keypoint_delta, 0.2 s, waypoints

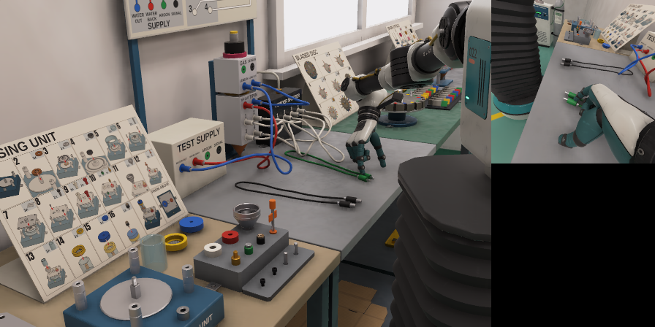R 341 527 1387, 25 91 -32, -77 -1 -64, 52, tips 15 2 125, 16 95 125, 7 43 74, -10 40 66, -21 39 60. Base. Camera 548, -1 34 94, 100 4 0

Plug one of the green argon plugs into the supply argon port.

R489506491499499499506501505t500500500i499493501m500500499r500500500l500500500 B500500500
